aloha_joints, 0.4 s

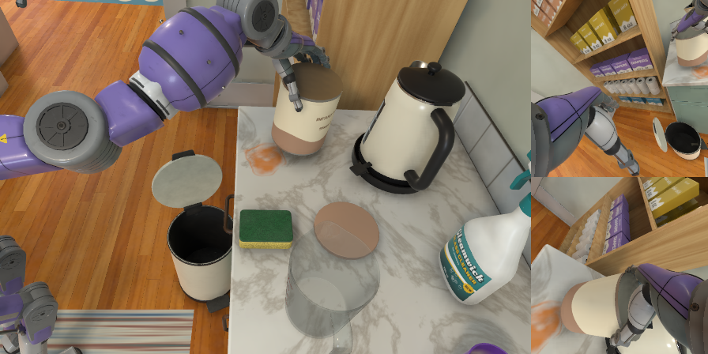R joints 123 39 -57 42 57 -69 -30, 733 -437 1034, 14 -41 -90, 95 33 -1, 96, tips 2 -2 123, 24 133 108, 4 125 115, -15 126 111. L joints 153 18 -79 98 -95 100 -101, 485 -29 1151, 0 0 -100, -100 0 0, 96, tips 15 12 123, 21 -106 124, 4 -106 125, -13 -107 122. Torso joints 337. Camera 253 -762 1448, 50 41 -76, 69 -72 6
[2.673, 0.309, -1.381, 1.711, -1.657, 1.740, -1.755, 1.00, 0.015, 0.012, 0.123, 0.021, -0.106, 0.124, 0.004, -0.106, 0.125, -0.013, -0.107, 0.122, 2.154, 0.675, -0.996, 0.732, 0.998, -1.203, -0.516, 1.00, 0.002, -0.002, 0.123, 0.024, 0.133, 0.108, 0.004, 0.125, 0.115, -0.015, 0.126, 0.111, 0.337]

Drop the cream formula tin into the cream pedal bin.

[2.673, 0.310, -1.380, 1.715, -1.656, 1.741, -1.753, 1.00, 0.015, 0.012, 0.123, 0.021, -0.106, 0.124, 0.004, -0.106, 0.125, -0.013, -0.107, 0.122, 2.190, 0.666, -0.989, 0.718, 0.992, -1.224, -0.526, 1.00, 0.000, 0.031, 0.124, 0.025, 0.133, 0.108, 0.003, 0.103, 0.120, -0.013, 0.112, 0.118, 0.337]
